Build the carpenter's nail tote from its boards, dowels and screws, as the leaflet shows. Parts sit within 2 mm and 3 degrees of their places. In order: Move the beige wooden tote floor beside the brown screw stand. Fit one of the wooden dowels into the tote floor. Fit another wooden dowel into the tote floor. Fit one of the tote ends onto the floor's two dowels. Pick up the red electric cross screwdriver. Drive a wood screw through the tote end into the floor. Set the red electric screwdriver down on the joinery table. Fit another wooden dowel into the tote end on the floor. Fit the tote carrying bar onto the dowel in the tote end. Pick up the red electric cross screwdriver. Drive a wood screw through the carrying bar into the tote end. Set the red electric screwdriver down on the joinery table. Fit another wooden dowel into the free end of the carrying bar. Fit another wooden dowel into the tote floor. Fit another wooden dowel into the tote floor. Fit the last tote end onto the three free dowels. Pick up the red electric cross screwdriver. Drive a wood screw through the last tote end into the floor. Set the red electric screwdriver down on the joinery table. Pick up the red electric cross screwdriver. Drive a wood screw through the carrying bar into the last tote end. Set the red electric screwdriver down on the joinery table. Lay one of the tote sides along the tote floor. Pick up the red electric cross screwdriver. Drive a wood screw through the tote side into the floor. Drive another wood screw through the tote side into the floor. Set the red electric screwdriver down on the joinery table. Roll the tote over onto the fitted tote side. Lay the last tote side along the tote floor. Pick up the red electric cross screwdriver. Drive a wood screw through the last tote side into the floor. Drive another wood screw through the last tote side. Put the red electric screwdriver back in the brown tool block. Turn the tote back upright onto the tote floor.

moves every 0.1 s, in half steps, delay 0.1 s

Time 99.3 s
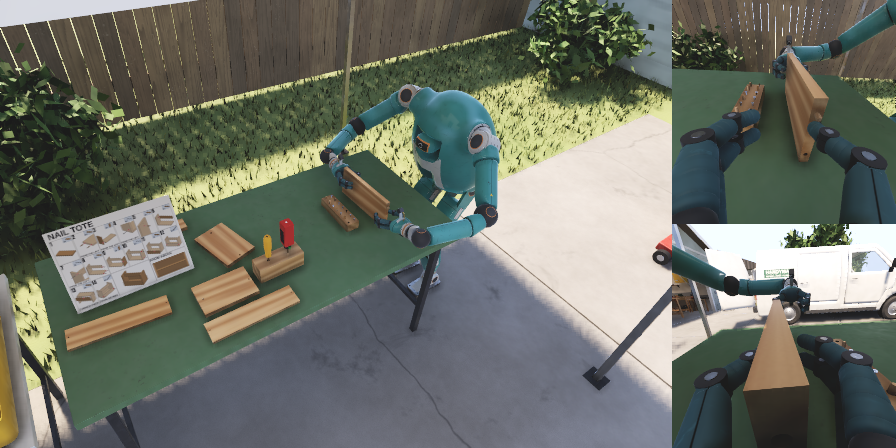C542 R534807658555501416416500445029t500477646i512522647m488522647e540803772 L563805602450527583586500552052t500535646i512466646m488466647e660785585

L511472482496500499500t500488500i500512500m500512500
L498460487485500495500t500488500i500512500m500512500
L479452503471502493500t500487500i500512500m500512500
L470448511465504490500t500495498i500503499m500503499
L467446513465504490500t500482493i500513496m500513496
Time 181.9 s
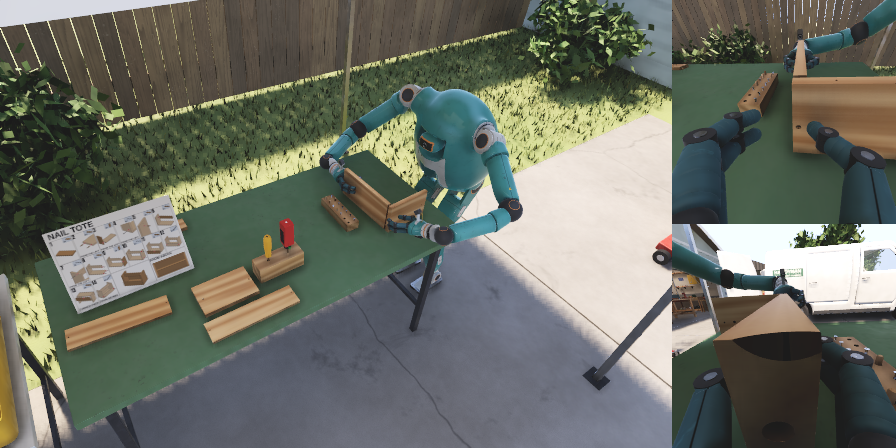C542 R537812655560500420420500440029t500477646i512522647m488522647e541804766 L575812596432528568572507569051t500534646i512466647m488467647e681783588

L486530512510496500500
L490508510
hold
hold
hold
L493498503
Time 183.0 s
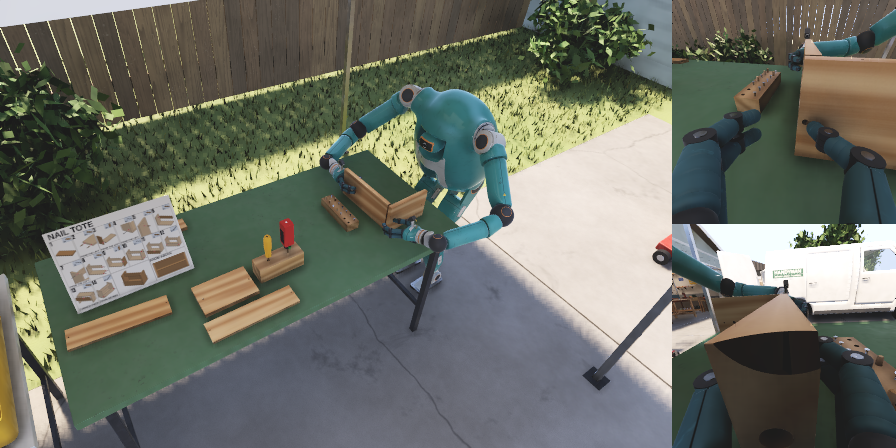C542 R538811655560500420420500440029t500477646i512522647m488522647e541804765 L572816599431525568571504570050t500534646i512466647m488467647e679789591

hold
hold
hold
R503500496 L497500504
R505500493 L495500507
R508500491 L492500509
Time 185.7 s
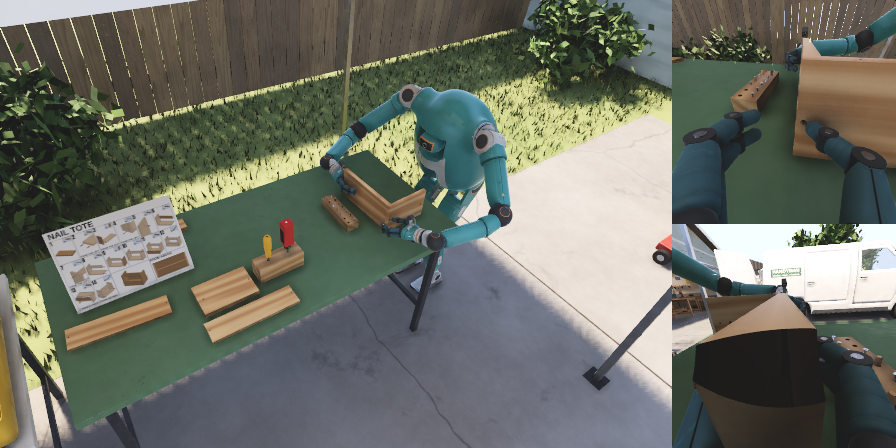C542 R537812654559501420420501441029t500477646i512522647m488522647e542804765 L570816601433526569572504569049t500533645i512466647m488467647e677789591

R529498474498498500500 Lt500512503
hold
hold
Lt500511503
hold
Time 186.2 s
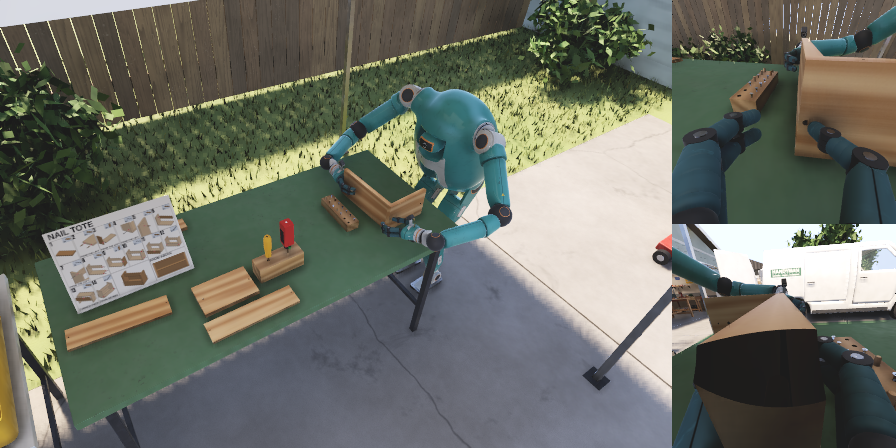C542 R537812654559500419419500441029t500477646i512522647m488522647e542804765 L570816601433526569573504569052t500536645i512466647m488467647e677789591

L479500527t500509503
R526498480 L484500522t500508503
R521498485 L487500516t500506502
R516500491 L492500511t500504502
R511500496 L495500505t500502501
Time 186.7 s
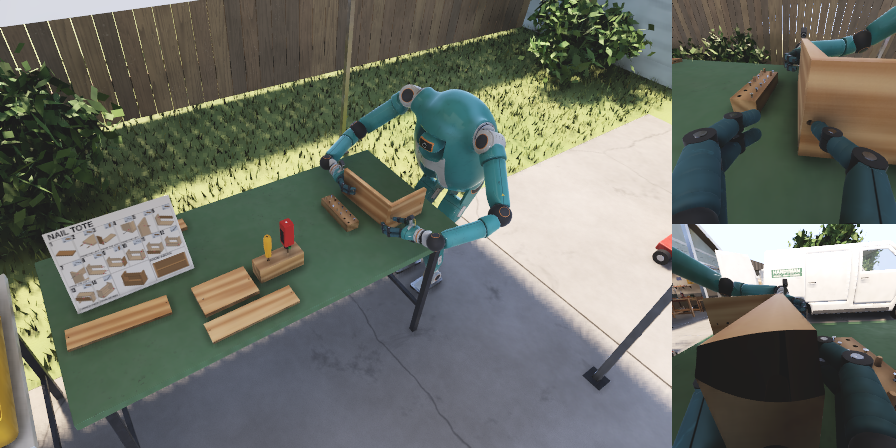C542 R537812654560500420420500440029t500477646i512522647m488522647e542804765 L571816601433526570573504569056t500540647i512466647m488467647e677789591

R506500501 L500502500t500500501
R501500504 L502502498t500498500
Lt500497499
L500500498t500496499
Lt500496499
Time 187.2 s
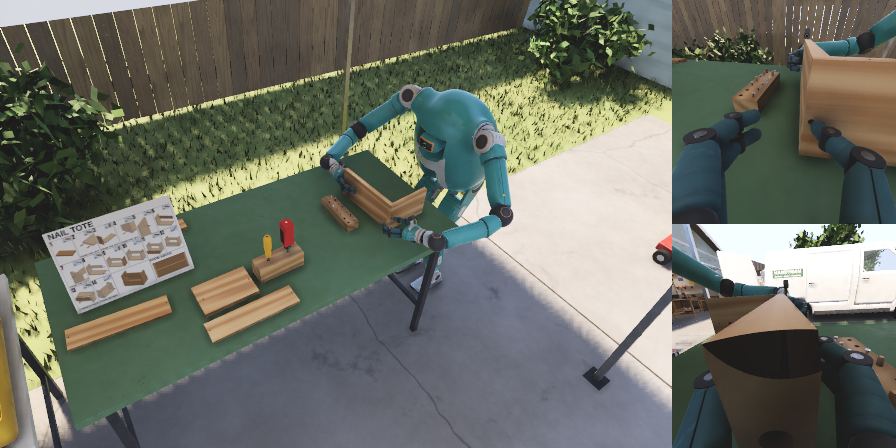C542 R538812655560500420420500440029t500477646i512522647m488522647e542805765 L571816600431525568571504570054t500538647i512466647m488467647e678790591

Lt500497499
L500500498
L503496496
L510488488t500499499
L519476485496502497500
L529462499490504490500e528450480
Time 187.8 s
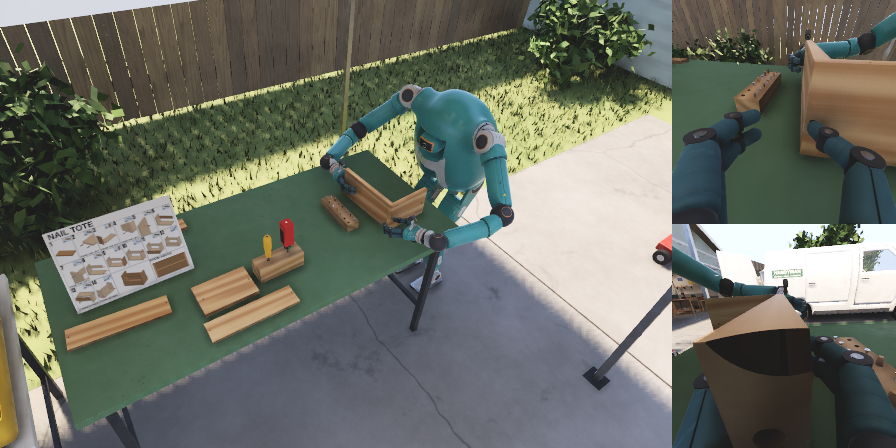C542 R538812655560500420420500440029t500477646i512522647m488522647e542805765 L572814598431525568570504571051t500534646i512466647m488467647e680788590

L536452514483506483500e537426474
L538448525479508478500
L540450529477508478500
R500500500 L538448529477508478500
L538448529477508478500
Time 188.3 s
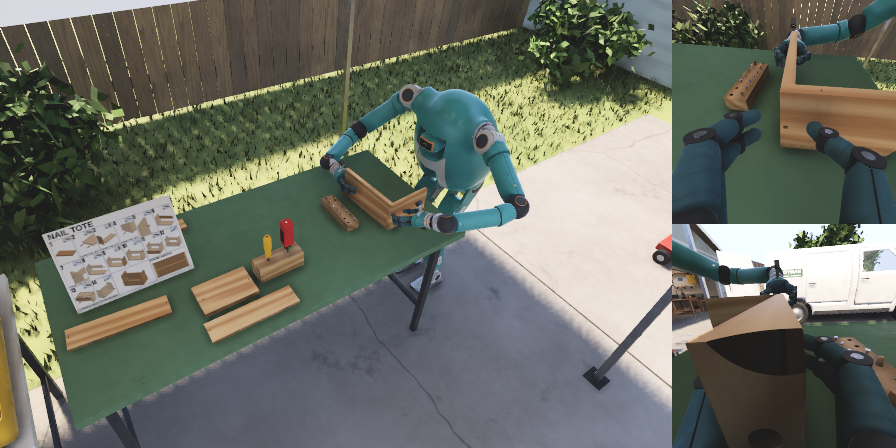C542 R538812655560500420420500440029t500477646i512522647m488522647e542804765 L582801603441548565575503566050t500534645i512466647m488467647e689766584

L538448529477508478500
L536452526479508478500
L529462521483508483500
L520474516488506488500
L509486508
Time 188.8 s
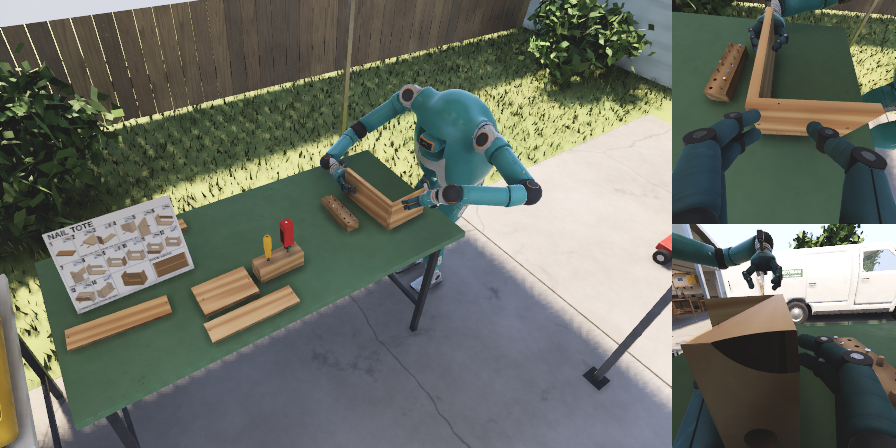C542 R538812655560500420420500440029t500477646i512522647m488522647e542804765 L592790610456569557580501560050t500534645i512466647m488467647e691751583

hold
hold
R500480500
R498460502e484482511
R498444502t500501500
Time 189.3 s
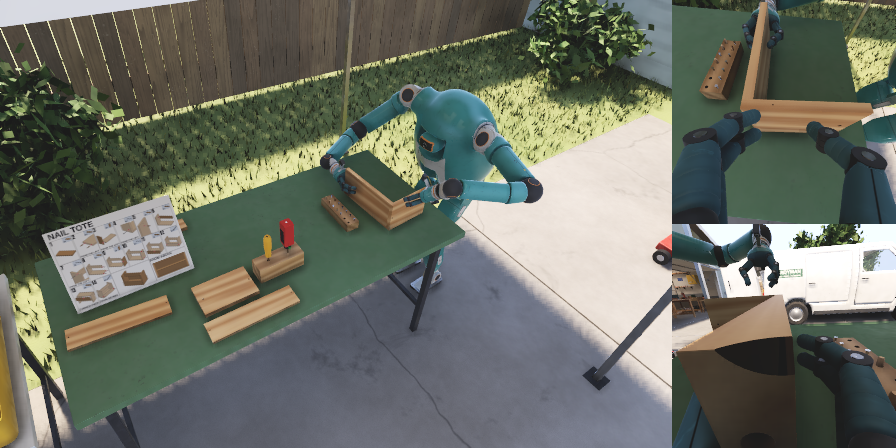C542 R538809655560500420420500440029t500476646i512522647m488522647e541803766 L592789611457571557580500560050t500534645i512466647m488467647e691751583

R498436502
R497432504
R499432506
R516440515
R534452528e497480544
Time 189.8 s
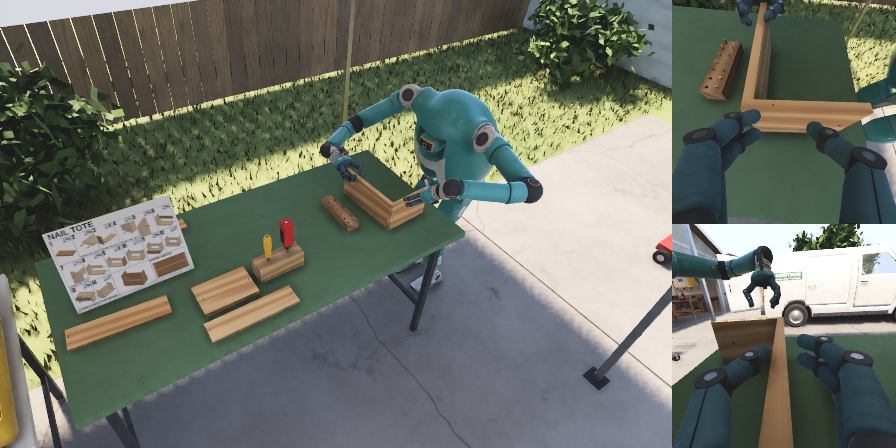C542 R538791656560500420420500440028t500477646i512522647m488522647e536797771 L592789611457570557580500560050t500534645i512466647m488467647e691751583

R554472542
R565490548
R556500540
R540500527
R520500514
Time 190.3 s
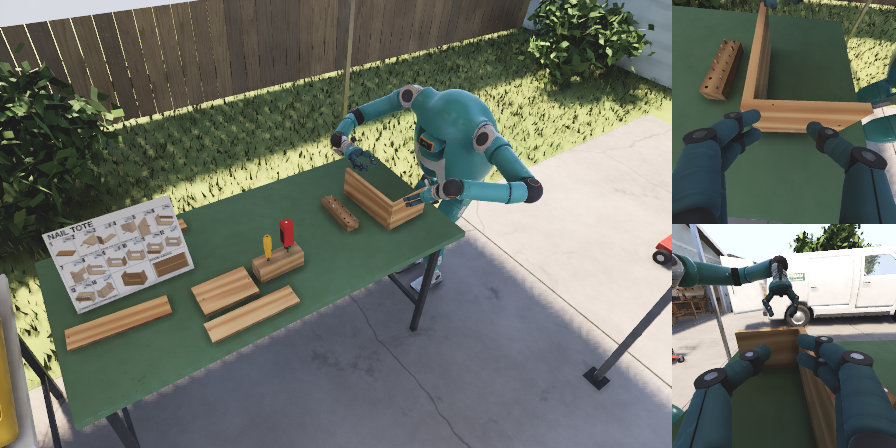C542 R552786667560500420420500440028t500477646i512522647m488522647e540796785 L592789611457570557580500560050t500534645i512466647m488467647e691751583

hold
hold
hold
hold
B499497500
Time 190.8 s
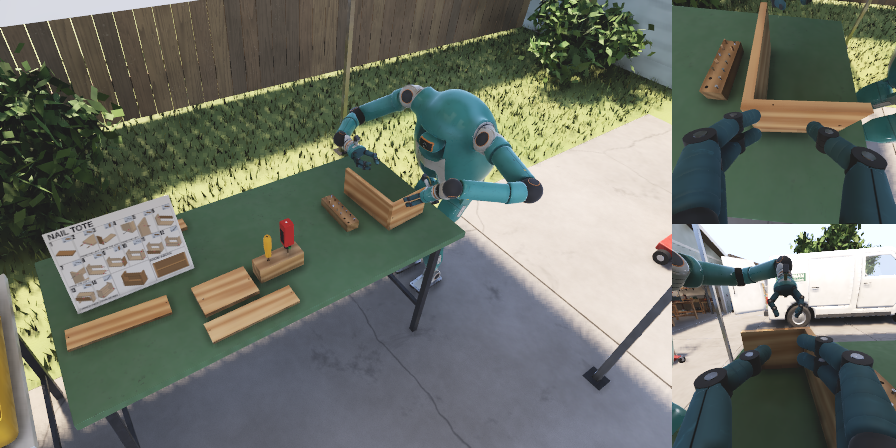C542 R553787668560500420420500440028t500477646i512522647m488522647e540796786 L592789611457571557580500560050t500534645i512466647m488467647e691751583

B497493500
L500500502 B496489499
B495486499
B493482499
R500500500 B492479499
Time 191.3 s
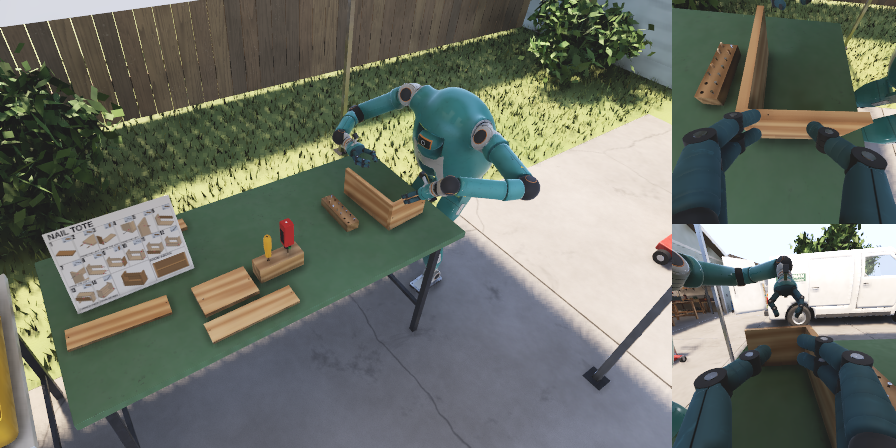C542 R551787674560500420420500440028t500477646i512522647m488522647e539796792 L590789617458570557580500560050t500534645i512466647m488467647e689751589

B491476498
B490474498
B489471498
B488468498
B487466498
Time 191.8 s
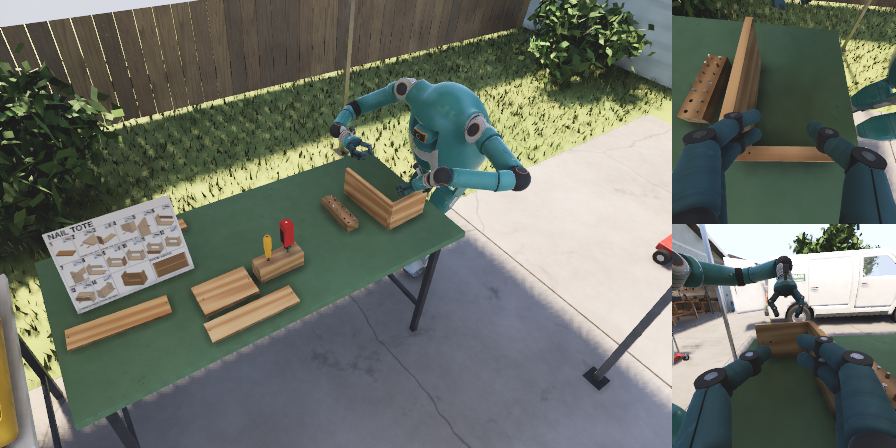C542 R547787690559500420420500441028t500477646i512522647m488522647e535796808 L585789633458570557581500559050t500534645i512466647m488467647e684751604

B487465498
B486464497
B486462497
B486461498
B485461498
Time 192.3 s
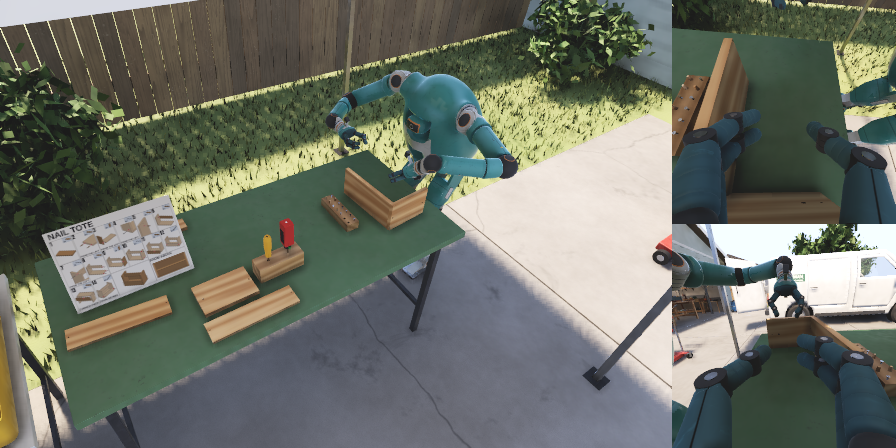C542 R541786712559500419419500441028t500477646i512522647m488522647e530796830 L579789654458570558581500558050t500534645i512466647m488467647e678751625

B485461497
B485462497
B486462498
B486463498
B486464498
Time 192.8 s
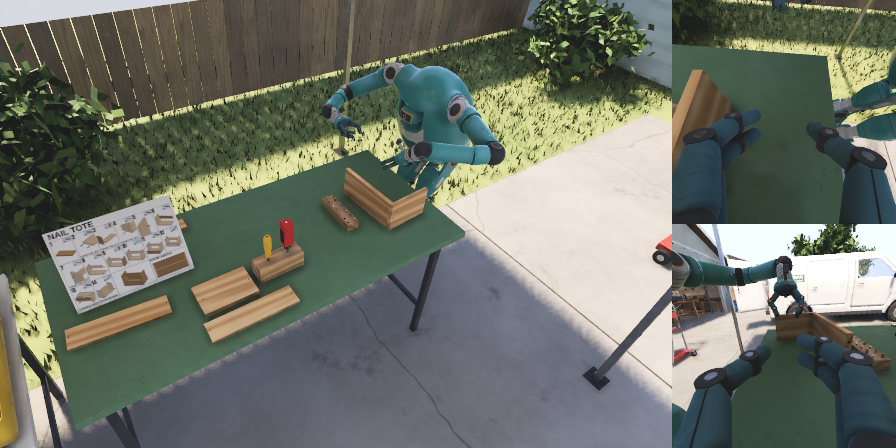C542 R535787735558500418418500442028t500477646i512522647m488522647e526796853 L573789676459571558582500558050t500534645i512466647m488467647e671751646

B487466497
B488468498
B489470498
B490472498
B491475498
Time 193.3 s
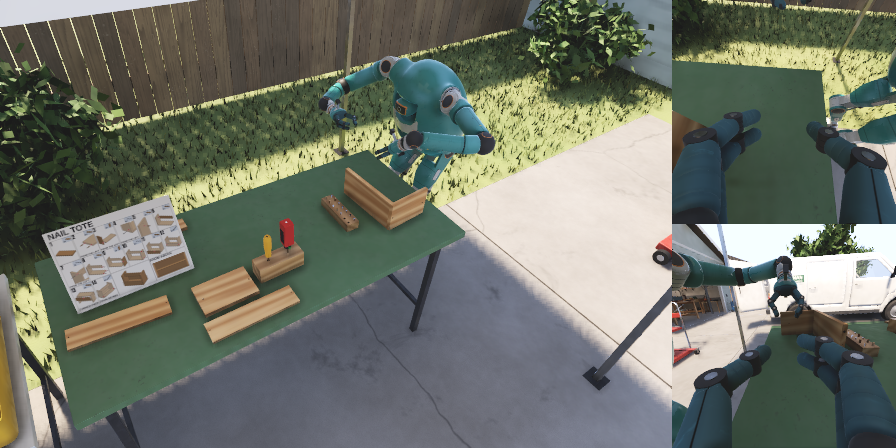C542 R530786753557500418418500443028t500477646i512522647m488522647e522796871 L567789695460571558582500557050t500534645i512466647m488467647e665751663

B491478499
B493481499
B494485499
B496488499
B497492499
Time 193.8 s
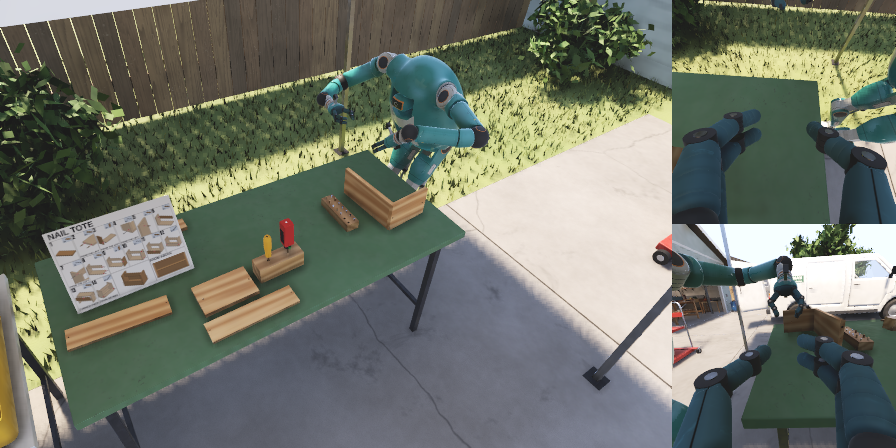C542 R528786764557500418418500443028t500477646i512522647m488522647e520796882 L565789705460571558582500557050t500534645i512466647m488467647e663751673

B498495500
hold
B500498503
B500496508
B500493513
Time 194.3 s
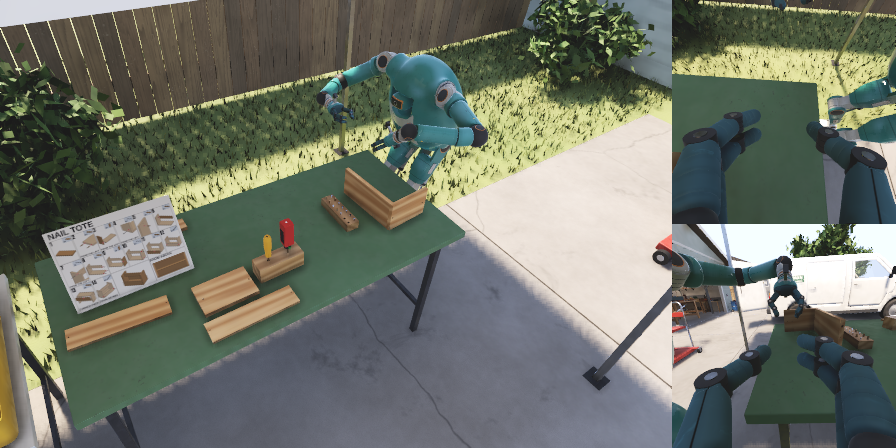C542 R528787764558500418418500442028t500477646i512522647m488522647e519796883 L565789706459570558582500557050t500534645i512466647m488467647e663751676

B500490518
B500487522
B500484527
B501482531
B501480535
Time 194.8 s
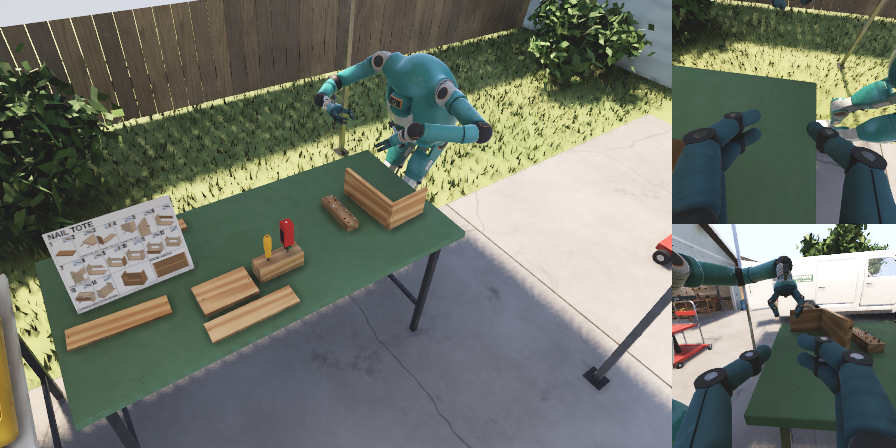C542 R528786762565500424424500435028t500477646i512522647m488522647e509796879 L571789707454570554576500565050t500534645i512466647m488467647e671751685

B501478539
B501475543
B501473547
B501471550
B501470554
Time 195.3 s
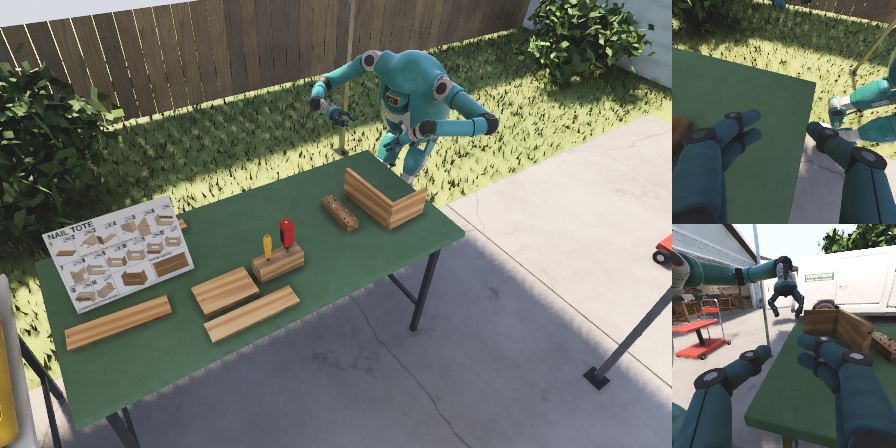C542 R529786757577500436436500423028t500477646i512522647m488522647e491796869 L580789710446570546565500576050t500534645i512466647m488467647e683751705

B502468557
B502466559
B502465561
B502464564
B502463566
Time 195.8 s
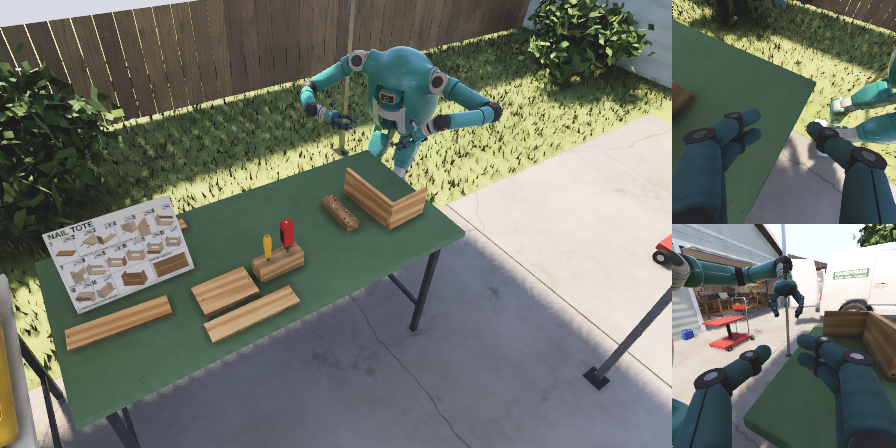C542 R533786751589500455455500411028t500477646i512522647m488522647e470796851 L593789716437570532546500589050t500534645i512466647m488467647e694751735

B503462568
B503461569
B503460570
B502460570
B502460570
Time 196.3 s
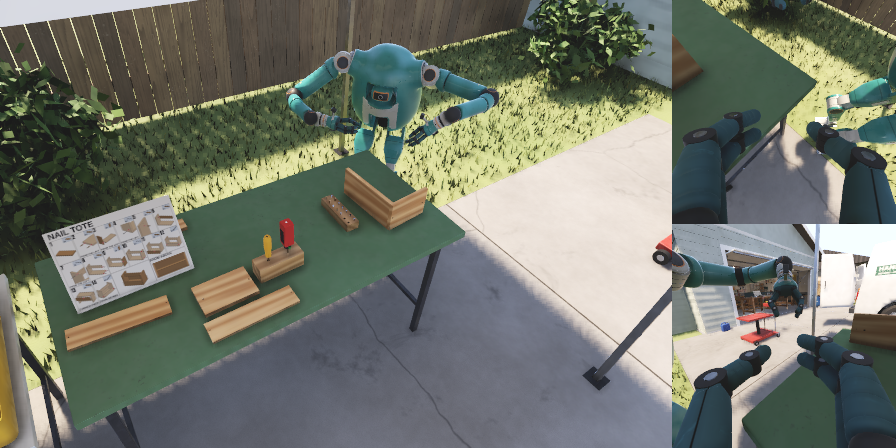C542 R538786744598500479479500402028t500477646i512522647m488522647e451796825 L605789727431570515521500598050t500534645i512466647m488467647e698751771

B502460571
B503460571
B503461570
B503461568
B502462567
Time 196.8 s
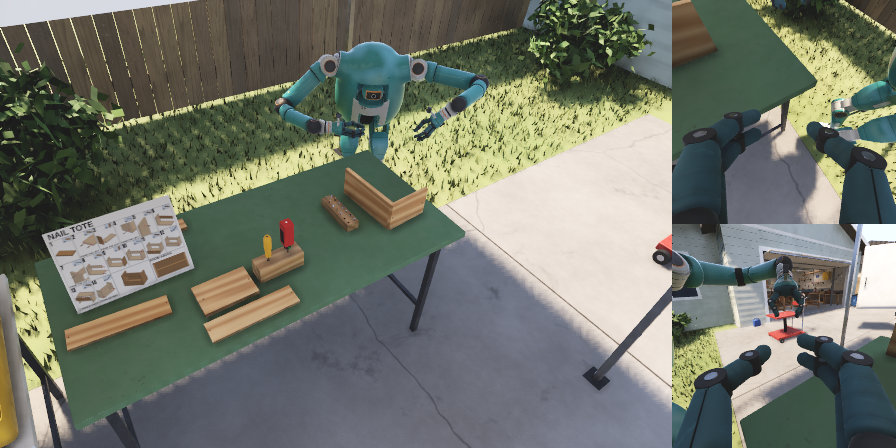C542 R545786740600500506506500400028t500477646i512522647m488522647e440796795 L614789740429570496495500600050t500534645i512466647m488467647e693751807

B502463566
B502464564
B502464562
B502466559
B502468557
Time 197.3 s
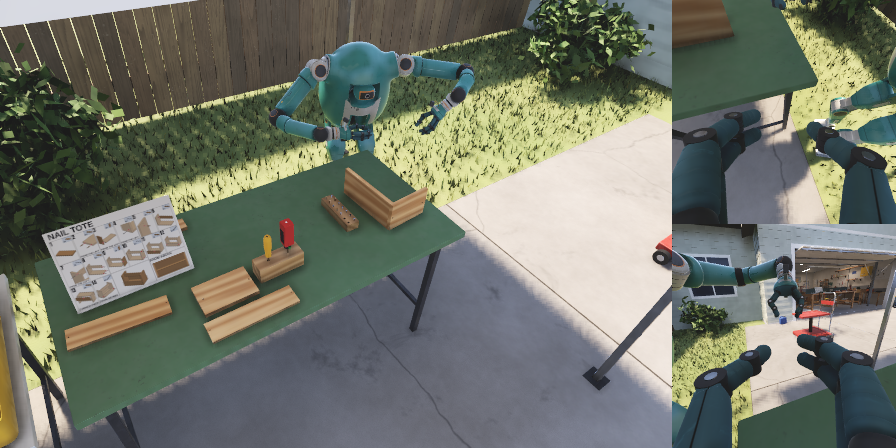C542 R552786737596500529529500404028t500477646i512522647m488522647e437796766 L619789754432570479471500596050t500534645i512466647m488467647e679751838

B502470554
B501471550
B501473547
B501476543
B501478539
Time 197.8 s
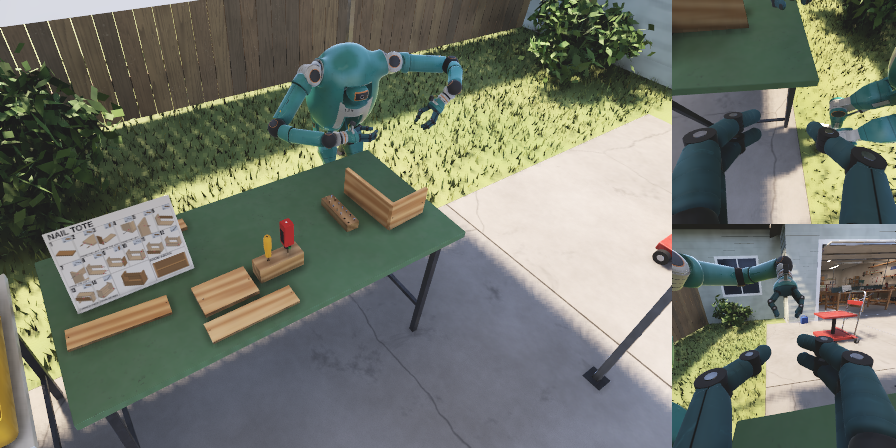C542 R558786736589500546546500411028t500477646i512522647m488522647e440796743 L621789766437571467454500589050t500534645i512466647m488467647e664751859

B500480535
B500482531
B500485527
B501488522
B501490518
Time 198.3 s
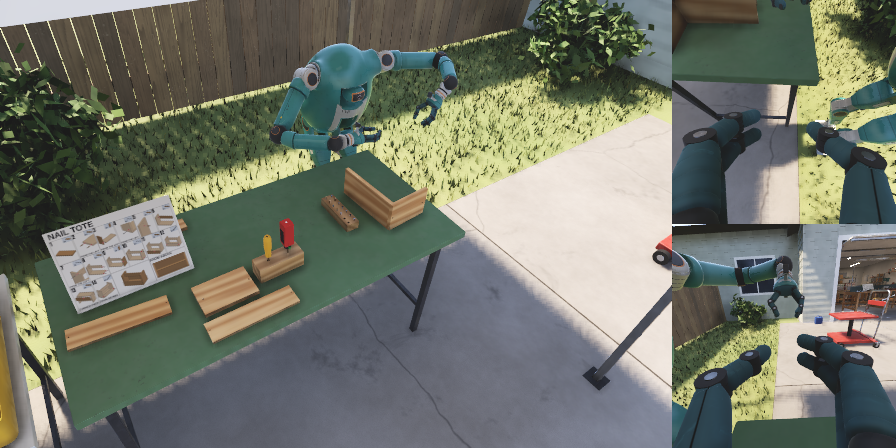C542 R561786737583500556556500417028t500477646i512522647m488522647e443796730 L621789773441571460444500583050t500534645i512466647m488467647e653751870

B500493513
B500495508
hold
B500499501
B500498500
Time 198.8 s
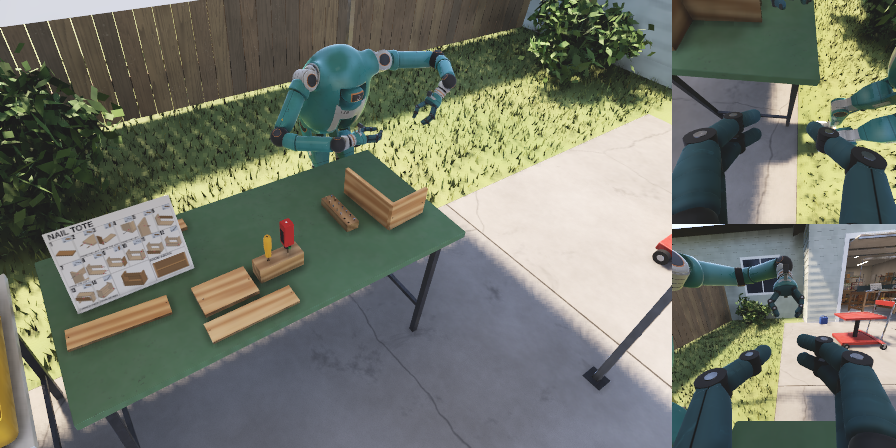C542 R562787736581500558558500419028t500477646i512522647m488522647e444796727 L621789774442571459442500581050t500534645i512466647m488467647e651751873

B501495500
B502492500
B502490500
B503488500
B504486500
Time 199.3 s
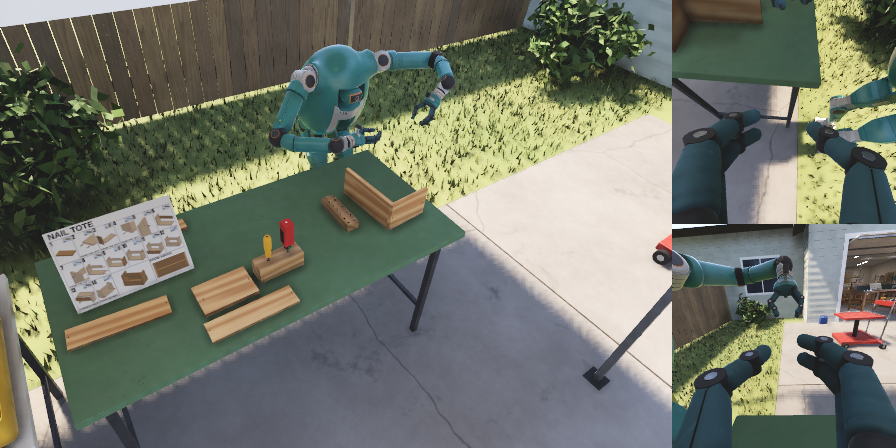C542 R559786733581500558558500419028t500477646i512522647m488522647e441796724 L618789771442570459442500581050t500534645i512466647m488467647e648751870

B504484500
B504482500
B505481500
B505479500
B505477500
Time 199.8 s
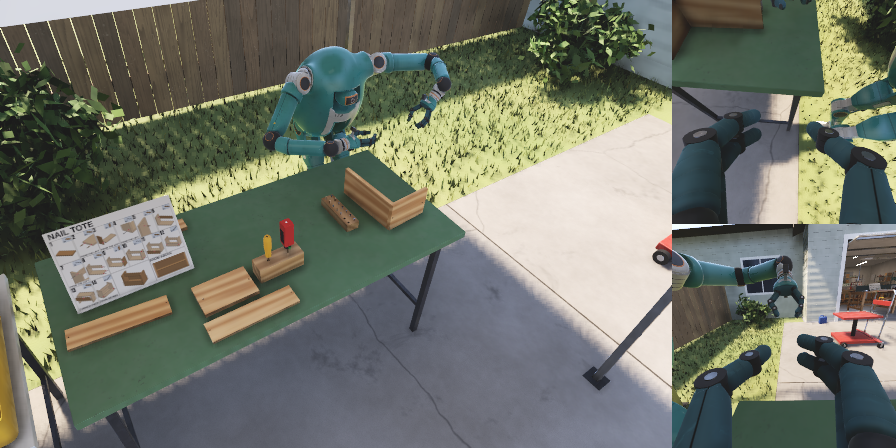C542 R553786726581500558558500419028t500477646i512522647m488522647e435796716 L611789763442570459442500581050t500534645i512466647m488467647e641751862

B506475500
B507473499
B507471499
B507470500
B508468500
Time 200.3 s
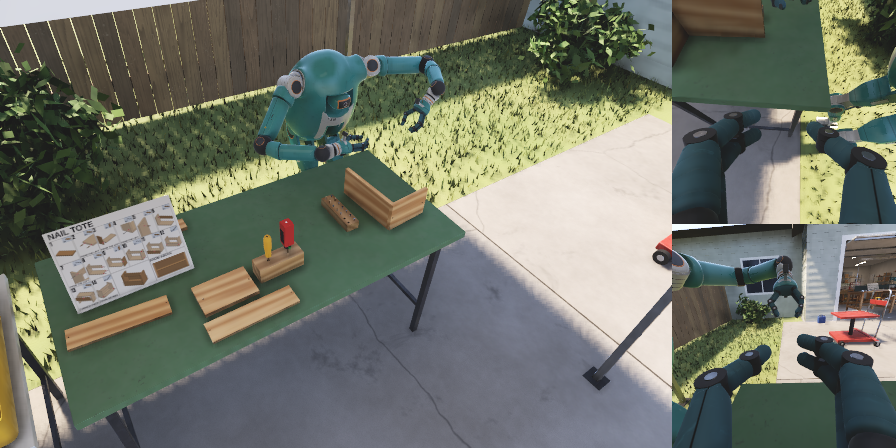C542 R542787714581500558558500419028t500477646i512522647m488522647e424796705 L601789752442570459442500582050t500534645i512466647m488467647e631751850

B508467500
B508466500
B508465500
B509464500
B509463500
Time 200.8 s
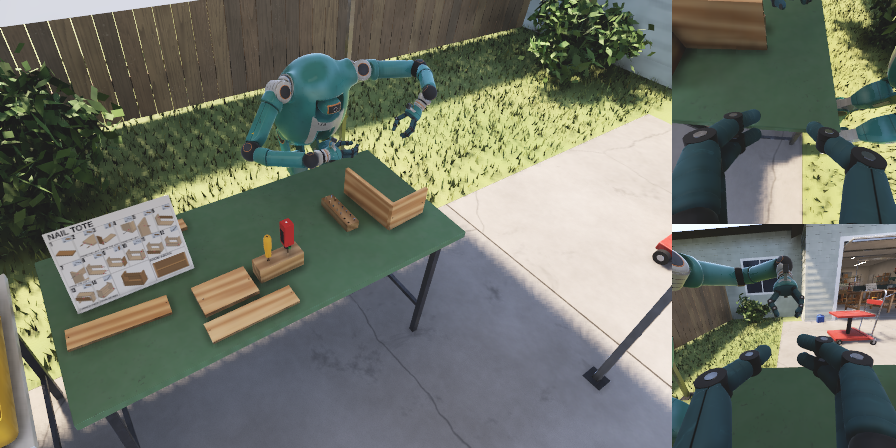C542 R529786700581500558558500419028t500477646i512522647m488522647e411796690 L588789738442570459442500582050t500534645i512466647m488467647e618751836

B509462499
B510461499
B510460500
B510460500
B510460500
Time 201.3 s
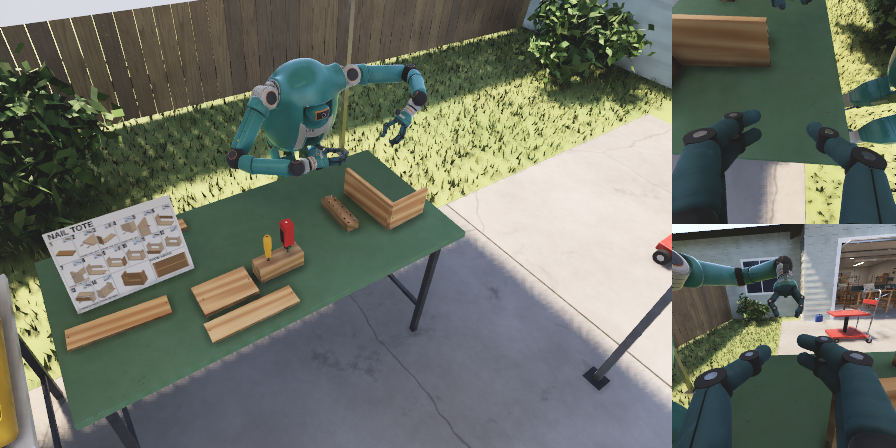C542 R515787683581500558558500419028t500477646i512522647m488522647e397796674 L573789721442571459442500582050t500534645i512466647m488467647e603751819

B510459500
B509459500
B509459499
B510460499
B510460500
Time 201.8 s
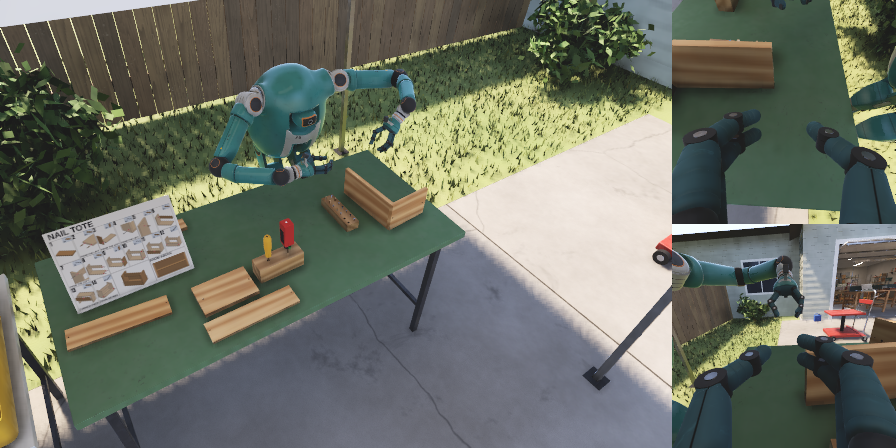C542 R499786667582500558558500418028t500477646i512522647m488522647e381796657 L557789704442571459442500582050t500534645i512466647m488467647e588751802

B510460500
B510460500
B510461500
B509462500
B509462500
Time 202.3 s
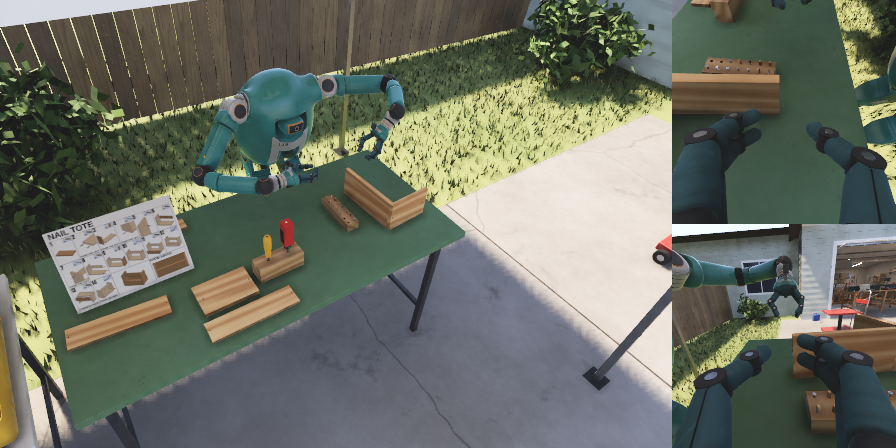C542 R485787650582500558558500418028t500477646i512522647m488522647e366796641 L543789688442571459442500582050t500534645i512466647m488467647e573751786

B509463500
B509464499
B508466499
B508467500
B508468500
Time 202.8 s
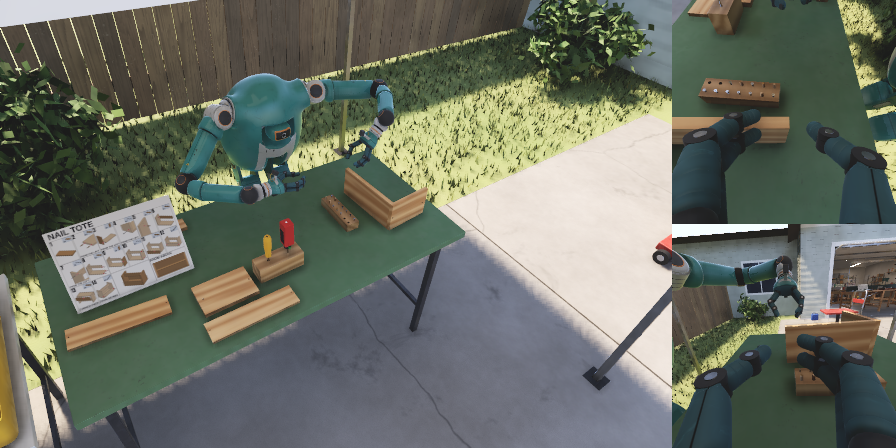C542 R471787635582500558558500418028t500477646i512522647m488522647e353796626 L529789673442571459443500582050t500534645i512466647m488467647e560751771

B507469500
B507471500
B507473500
B506475500
B505476500
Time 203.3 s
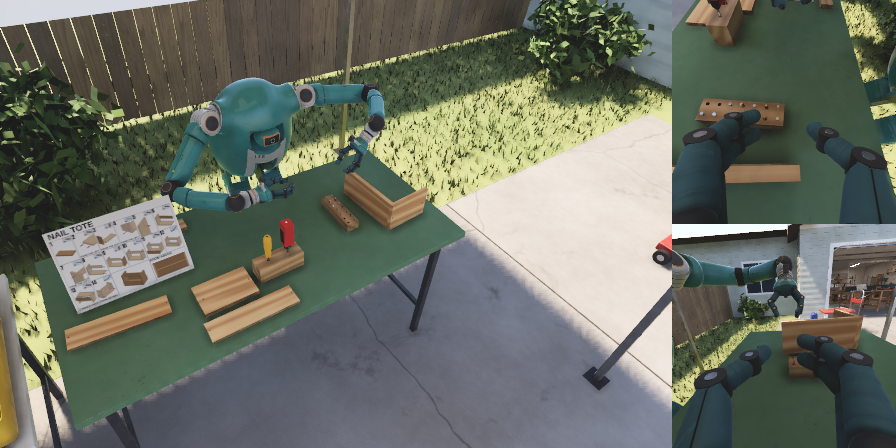C542 R460787624582500558558500418028t500477646i512522647m488522647e342796615 L519789661442571459443500582050t500534645i512466647m488467647e549751759

B505477500
B505479500
B505482499
B504484499
B504486500
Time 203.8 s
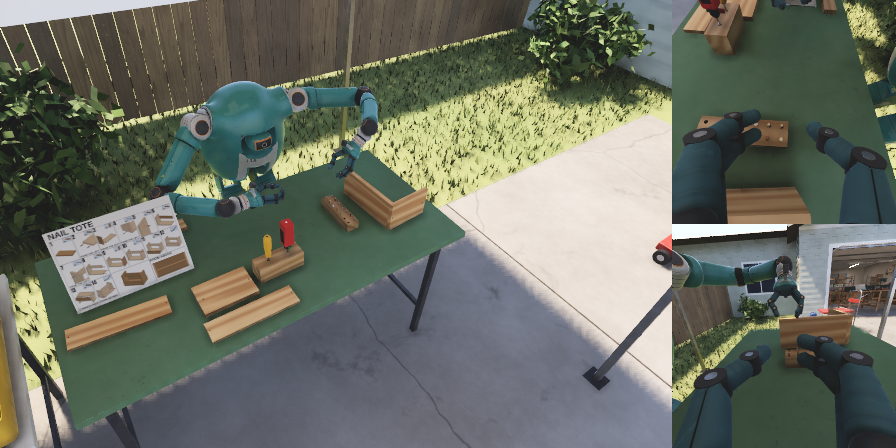C542 R453787615582500558558500418028t500477646i512522647m488522647e335796607 L511789653442571459443500582050t500534645i512466647m488467647e542751751

B503488500
B502490500
B502492500
B502494500
hold
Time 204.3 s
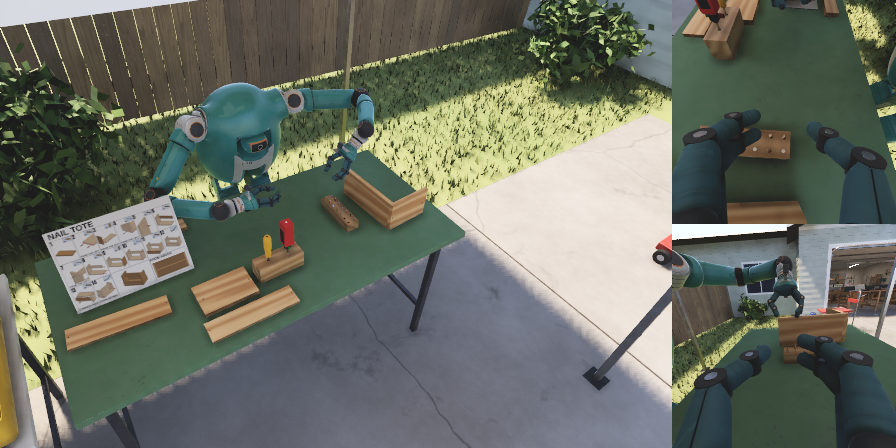C542 R449786611582500558558500418028t500477646i512522647m488522647e331796603 L508789649442571459443500582050t500534645i512466647m488467647e538751747

B500499500
hold
hold
hold
hold
L502498500
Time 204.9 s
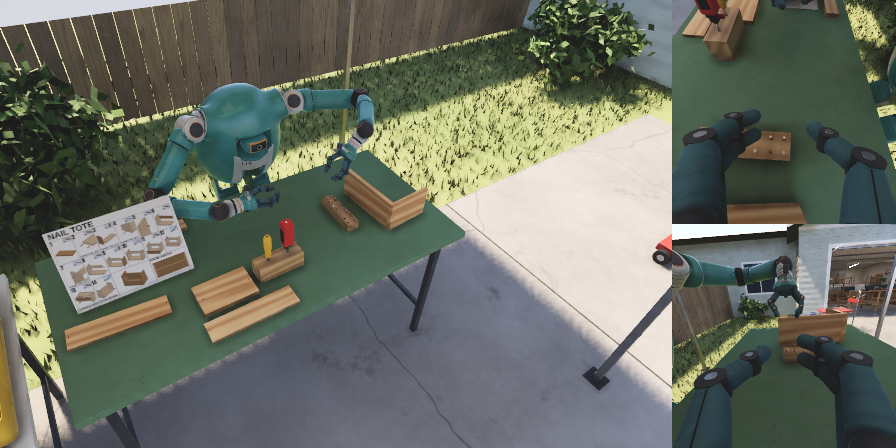C542 R449787611582500558558500418028t500477646i512522647m488522647e331796602 L508789649442571459443500582050t500534645i512466647m488467647e538751747

L512486502501500496500
L528466503502500488500e499466504
L543446507501498484500e497446508
L551434513501496482500e494436511
L548434514501496482500e492448513
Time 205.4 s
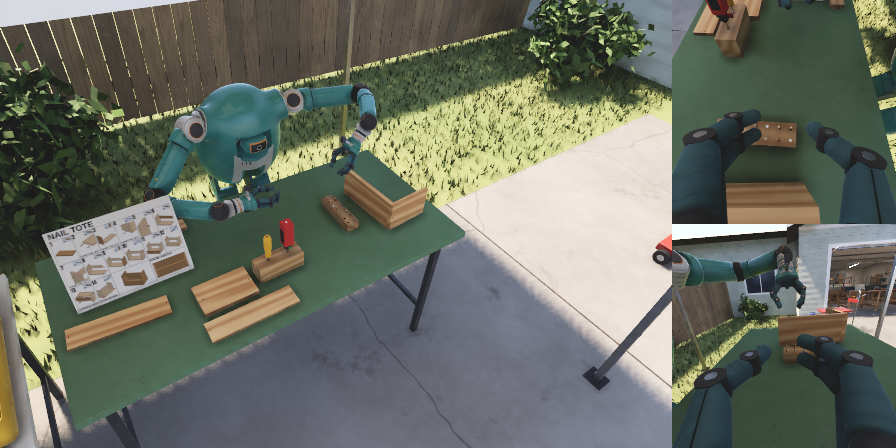C542 R449787611582500558558500418028t500477646i512522647m488522647e331796602 L516779650450577459442505581050t500534645i512466647m488467647e537741748

L538446513500496486500e492462511
L521472510e495478505
L508492503
hold
hold
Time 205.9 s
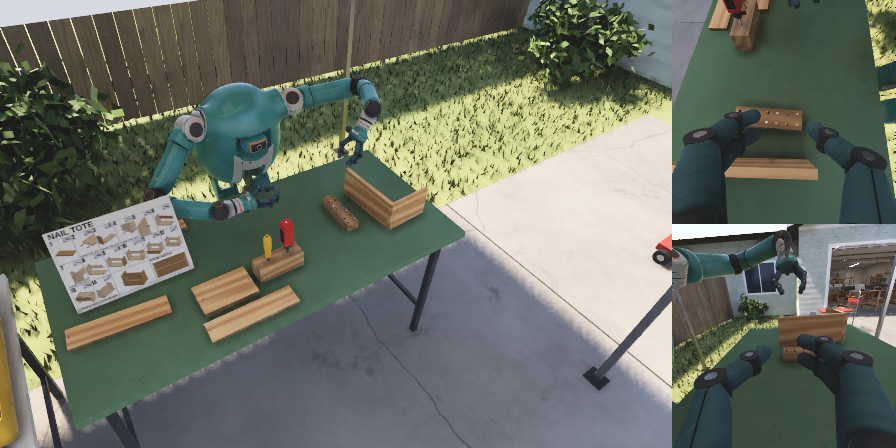C542 R449787611582500558558500418028t500477646i512522647m488522647e331796603 L522771652456580459441509580050t500534645i512466647m488467647e536735749

hold
B499501499
B498507494
B495515485
B492522477
B490528472
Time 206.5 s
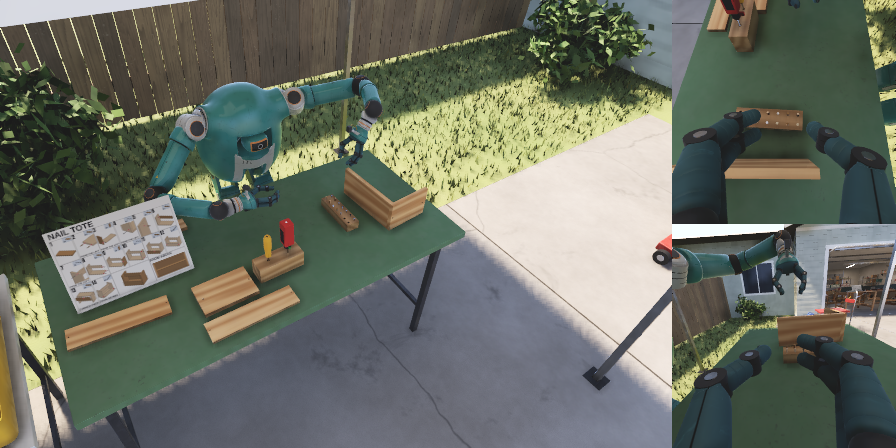C542 R449787614584500554554500416028t500477646i512522647m488522647e330796610 L522771652454580461444509582050t500534645i512466647m488467647e541735749

B490531470
B490530471
B491526474
B493521479
B495513486
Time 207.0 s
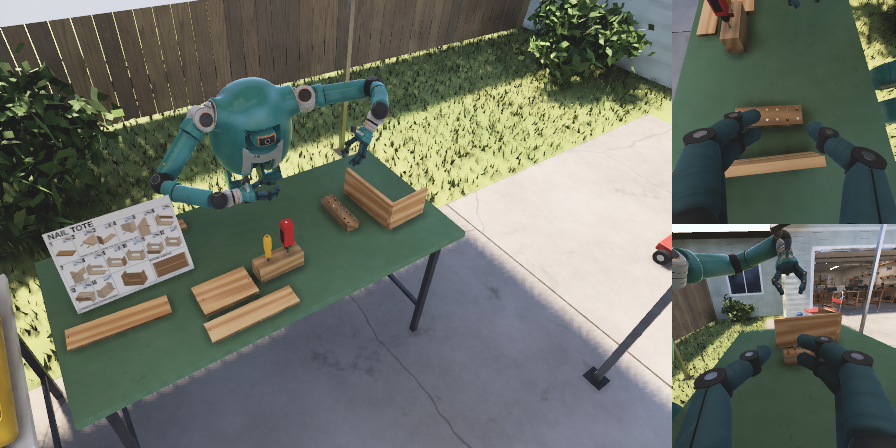C542 R449786622589500546546500411028t500477646i512522647m488522647e330796630 L526771653450579465453509588050t500534645i512466647m488467647e554735746

hold
hold
hold
hold
hold
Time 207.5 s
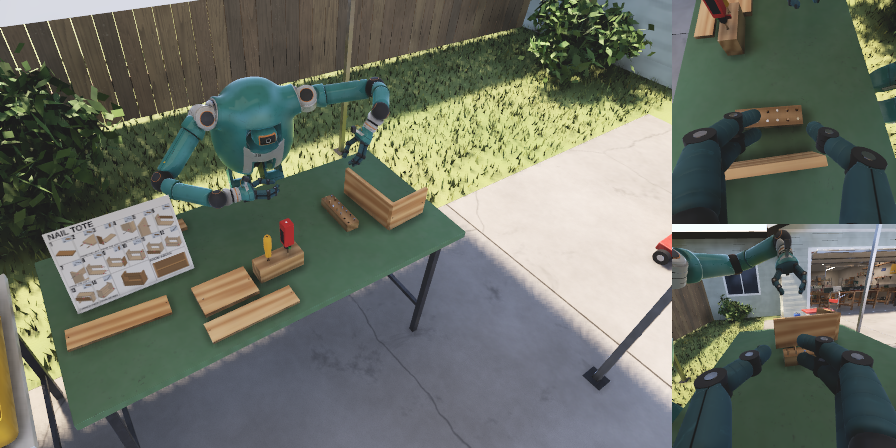C542 R448787622589500545545500411028t500477646i512522647m488522647e330796632 L526771652450580466453509588050t500534645i512466647m488467647e555735746

hold
hold
hold
hold
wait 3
R485490491497500508500 L493502491491508492500t500508500i500493499m500493500
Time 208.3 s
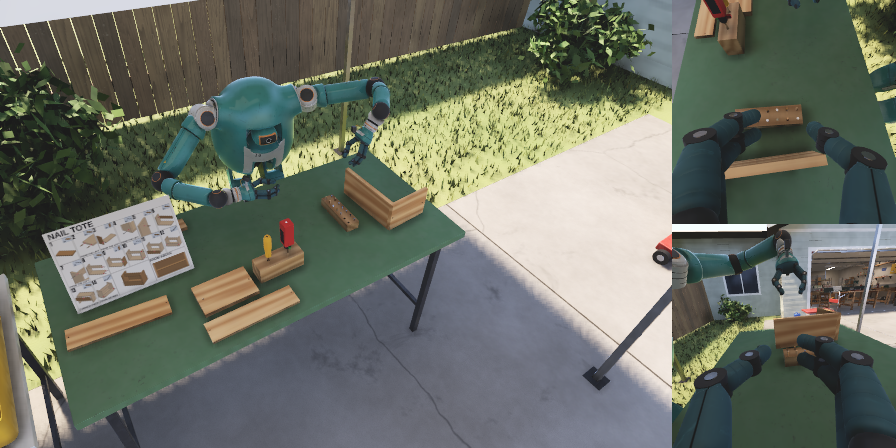C542 R448786623589500545545500411028t500477646i512522647m488522647e330796632 L526771652450580466453509588050t500534645i512466647m488467647e555735746

R471480481491502515500 L485504483483518483500m500492500
R454468472486504522500 L481506481477522480500
R445462466485504528500 L481506481477524480500i500497500
R441460464482502531500 L481506481477524480500
R442460462482502531500 L481506481477524480500
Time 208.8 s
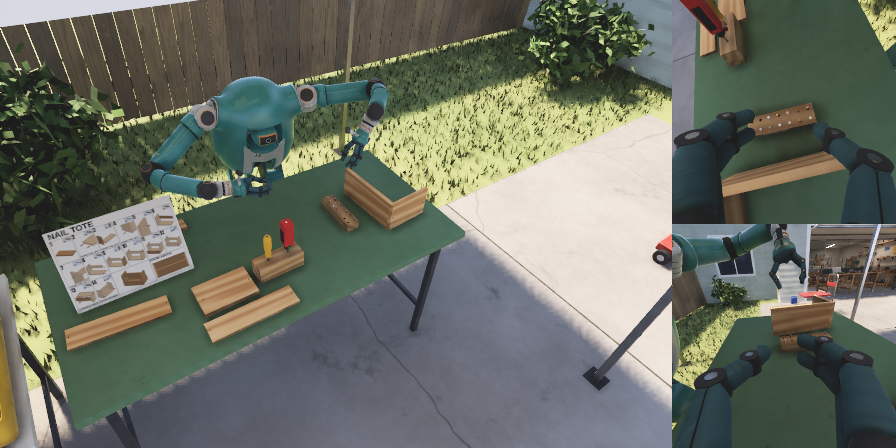C542 R438780616589521541543499410028t500477646i512522647m488522647e320776627 L522772648456581460473530591065t500542645i512460646m488459647e556737744

R442460462483504530500e468404495 L483506481477524480500
R441460464483504530500e474408500 L483506481479522480500
R441460464485504530500e482416501 L481506481479522480500
R443460464485504530500 L481506481479524478500e501506484
R443460464482504531500 L481506481482524477500e501506482
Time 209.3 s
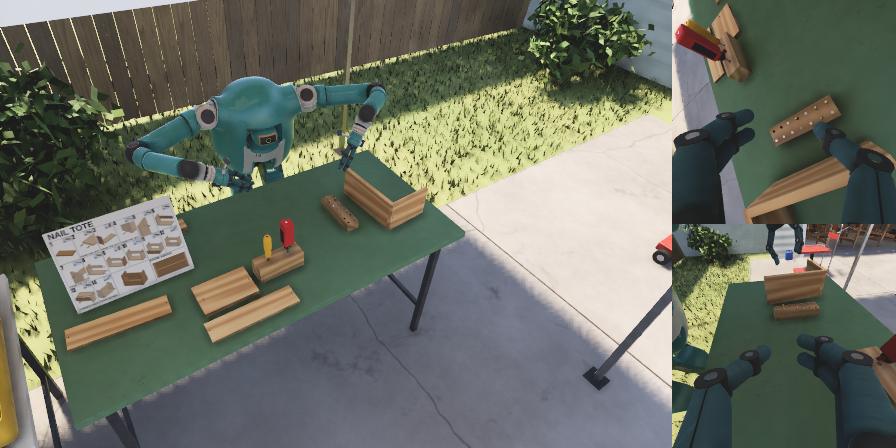C542 R422770606580551533540496408028t500477646i512522647m488522647e313753627 L517774642462580453500551586065t500542645i512459647m488459647e556740741

R443460464482502531500 L483504479482522477500e501508482
R443464464485502530500 L483508481482522477500e501512482
R445462466483504530500 L481506481482524477500e501508484
R456470472486504524500 L481506481482524477500
R469478480491502517500 L483506481482522477500
